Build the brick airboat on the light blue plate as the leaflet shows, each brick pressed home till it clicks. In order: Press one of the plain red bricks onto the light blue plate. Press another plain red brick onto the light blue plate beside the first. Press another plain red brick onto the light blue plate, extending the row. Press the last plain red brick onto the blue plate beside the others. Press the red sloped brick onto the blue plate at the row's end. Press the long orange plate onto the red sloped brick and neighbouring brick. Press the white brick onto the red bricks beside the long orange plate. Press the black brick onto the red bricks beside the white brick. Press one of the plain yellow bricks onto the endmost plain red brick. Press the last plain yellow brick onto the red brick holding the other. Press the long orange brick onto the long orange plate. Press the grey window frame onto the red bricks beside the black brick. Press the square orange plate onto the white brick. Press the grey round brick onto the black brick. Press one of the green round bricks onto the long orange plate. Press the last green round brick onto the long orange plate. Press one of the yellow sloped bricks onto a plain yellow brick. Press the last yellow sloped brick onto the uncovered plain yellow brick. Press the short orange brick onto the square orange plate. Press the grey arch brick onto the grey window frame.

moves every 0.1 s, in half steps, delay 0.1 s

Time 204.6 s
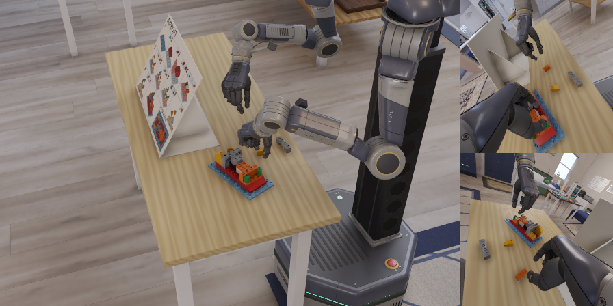C541 R505750603515596475448486416013t515527624i516567626m507544574r490541565l478540558e580726654 L518750549508600500544496410015t515475624i515432625m506457574r490460566l478460559e593728504

R478484570489532492500e509500496 L508516598501546510500
R482492554491524495500l500499501e500502496 L509532580502538508500
R489500537495516497500 L508550557503530506500
R498504517 L506556531504522505500
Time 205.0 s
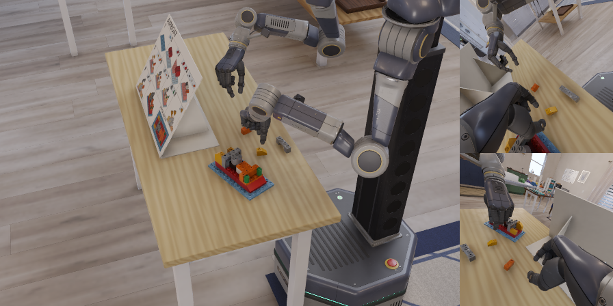C541 R499747616514593465433483428013t515527624i516567626m507544574r490540566l479539560e583726653 L519756568502600499516499401015t515475624i515432625m506457574r490460566l478460559e586727504

L505550507503514504500
L505530496501508503500
L504512493500502500500
R506504497500500500500
